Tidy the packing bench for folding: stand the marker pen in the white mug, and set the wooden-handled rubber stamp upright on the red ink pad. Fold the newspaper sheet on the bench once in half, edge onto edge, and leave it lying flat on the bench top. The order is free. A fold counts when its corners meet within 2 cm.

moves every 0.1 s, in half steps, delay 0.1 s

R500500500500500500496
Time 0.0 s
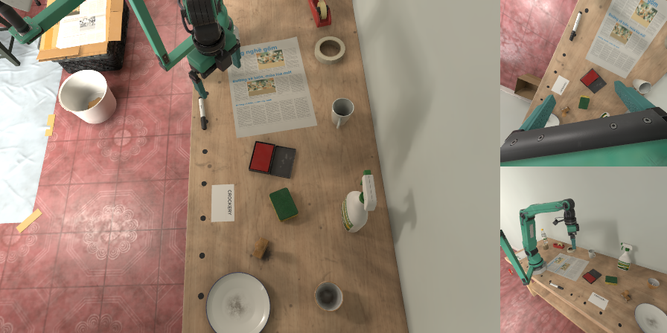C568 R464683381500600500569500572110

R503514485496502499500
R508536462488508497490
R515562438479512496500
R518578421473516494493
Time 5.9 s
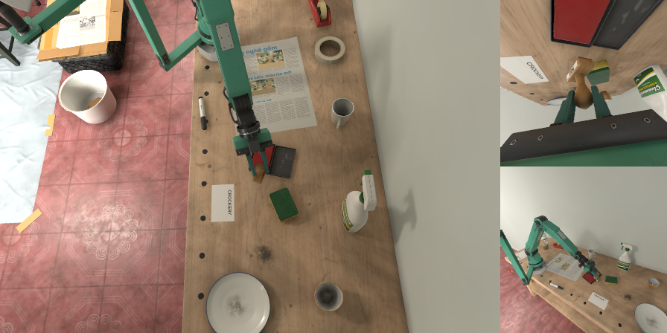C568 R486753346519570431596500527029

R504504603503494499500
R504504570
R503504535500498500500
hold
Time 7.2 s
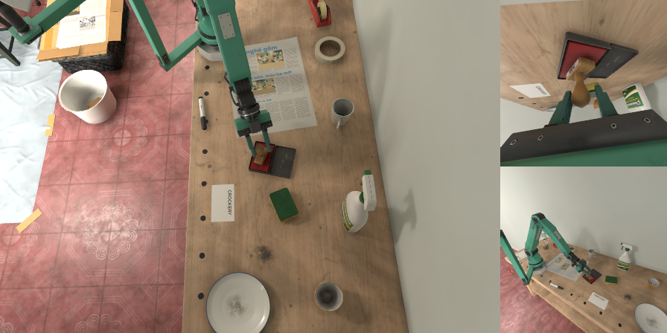C568 R486761363522570433595500531052

hold
hold
R494482520
R486462539
R471442562503500502500
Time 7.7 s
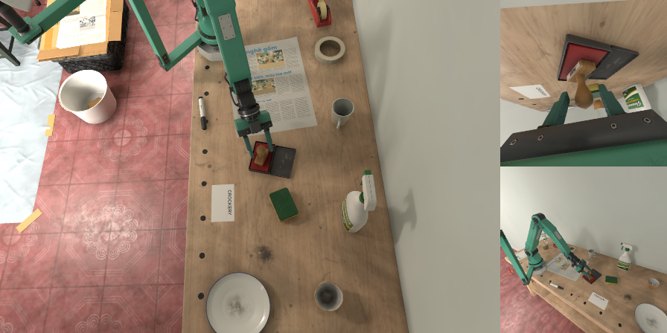C568 R486760364522571433595500531055

R458436575511502505500
R439446575522504510500
R425466563531506515497
R415484552538508518500
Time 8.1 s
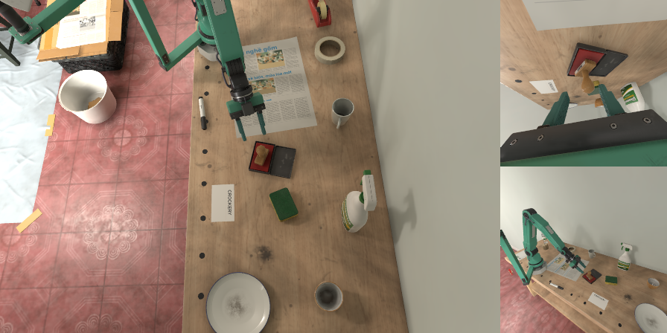C568 R479750375519575436595501530055

R411494544541508517500
R410500542542508516500
R412504543543508514500
R412510543544510512500
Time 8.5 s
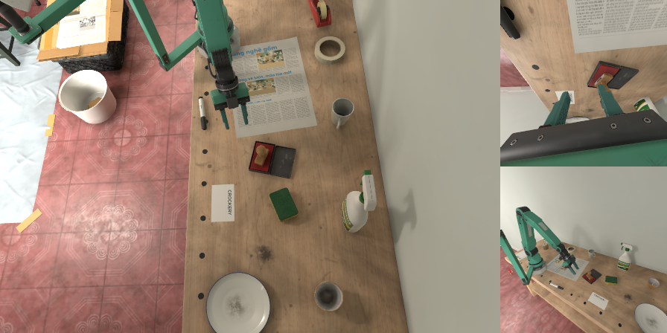C568 R465748384509589455596504526052

R412516543545510508500
R411528544543510507500
R410540546543510504500
R412560547537510503500
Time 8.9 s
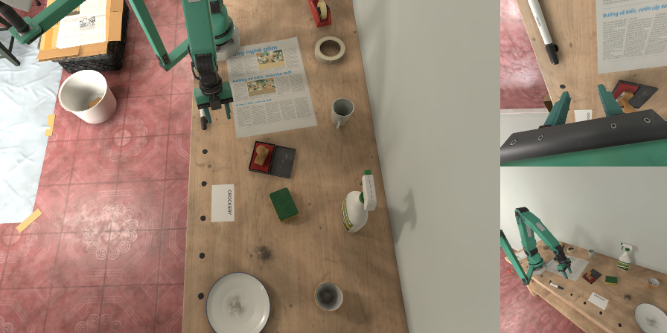C568 R452750391502597477597504522052

R420578545529510500500
R437580538517506499500
R456570526510504499500
R477544513503502499500
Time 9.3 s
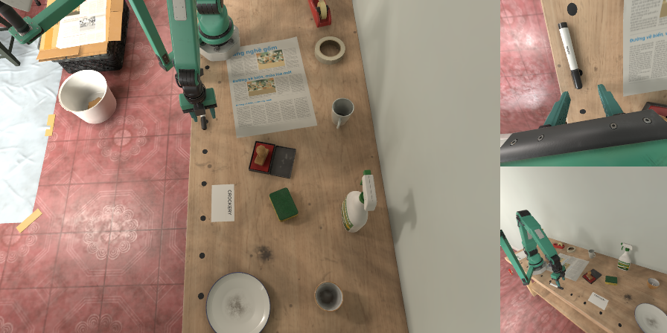C568 R436763400500600499599500517052

R491522506
hold
hold
hold
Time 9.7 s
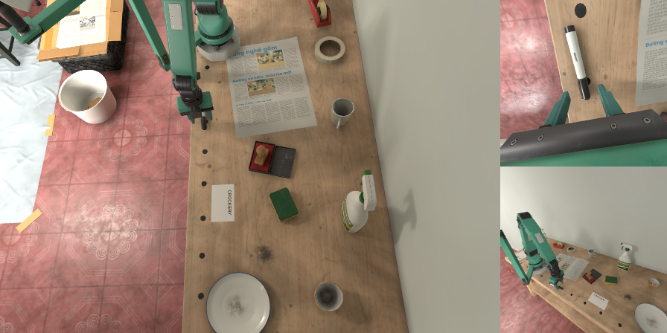C568 R433769401500600500599500516052

R502514501
R502530501
R502540504
R502540501500502500500
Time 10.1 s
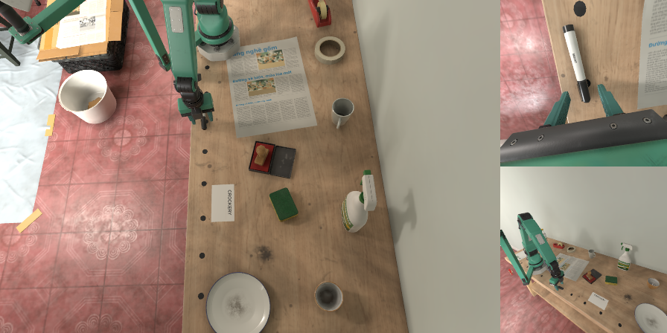C568 R433772401500600500599500516052

R502528501
hold
hold
R500500500500500500460
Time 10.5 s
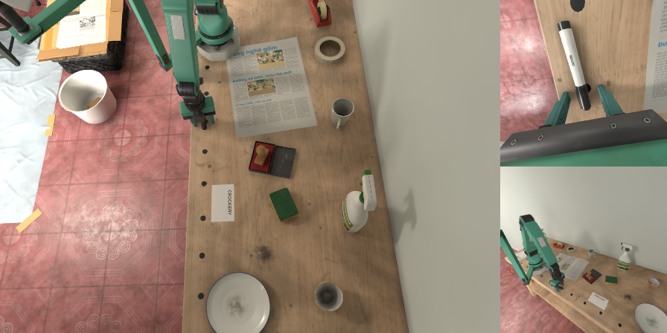C568 R433776402500600500599500515052

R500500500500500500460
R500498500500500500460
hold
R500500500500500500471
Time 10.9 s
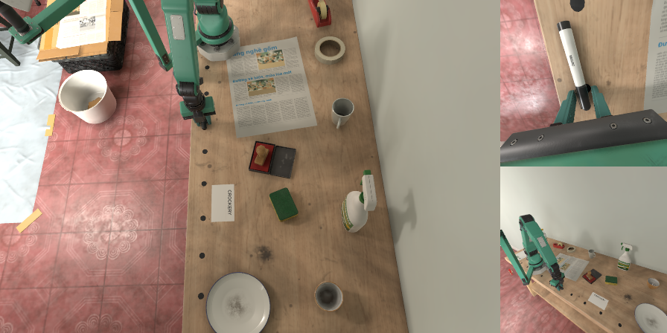C568 R433776402500600500599500515020

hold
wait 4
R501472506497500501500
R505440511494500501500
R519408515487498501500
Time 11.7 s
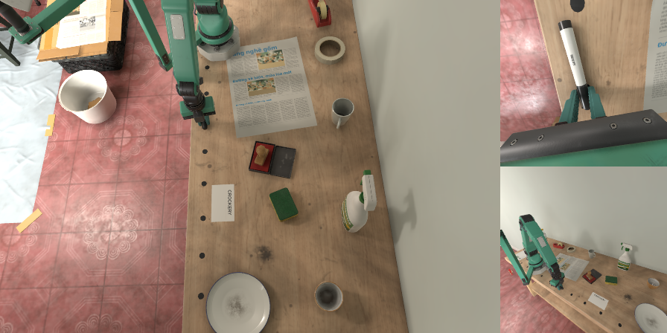C568 R433775402500600500599500515019

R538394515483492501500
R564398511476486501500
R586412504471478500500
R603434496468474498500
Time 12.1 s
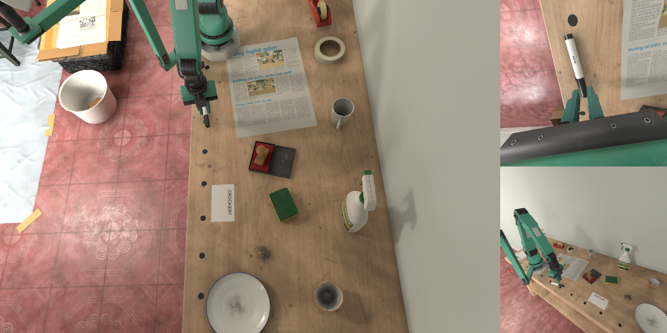C568 R439758404499599490598503519004

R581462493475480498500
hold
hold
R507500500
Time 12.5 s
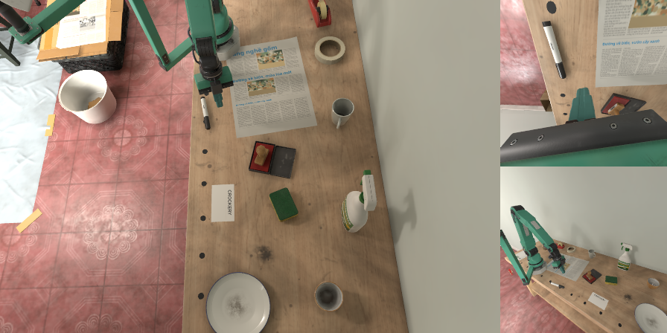C568 R452750404502597475595506530000

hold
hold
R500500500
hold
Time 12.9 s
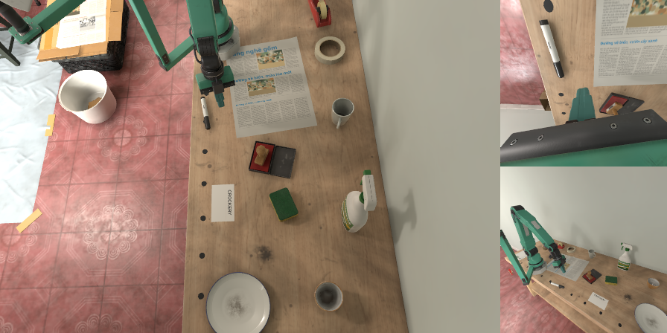C568 R453749404503597474595505530000

hold
R485514497506504502528
R469528496513506502540
R449546493522512503540
R439558491528514501529
R438570493528514501500
